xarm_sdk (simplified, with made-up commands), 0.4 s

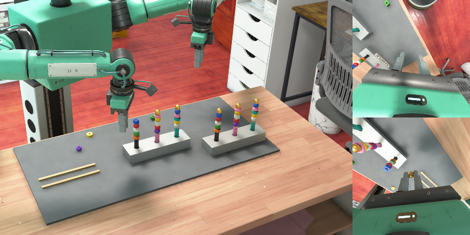R 613 -172 166, 1 0 -100, 61 -79 0, 15. L 519 255 207, 0 -1 -100, -51 86 -1, 36. Camera 1613 -985 1035, -58 60 -54, 70 71 4
right.set_servo_cartesian([613.4, -172.1, 165.8, 179.8, -0.5, 37.5])
right.set_gripper_position(115)
left.set_servo_cartesian([519.5, 254.6, 206.7, -179.5, -0.4, -149.2])
left.set_gripper_position(281)

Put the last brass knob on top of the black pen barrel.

right.set_servo_cartesian([598.5, -116.2, 200.0, 179.7, -0.4, 47.3])
right.set_gripper_position(94)
left.set_servo_cartesian([519.6, 255.1, 206.5, -179.5, -0.4, -149.2])
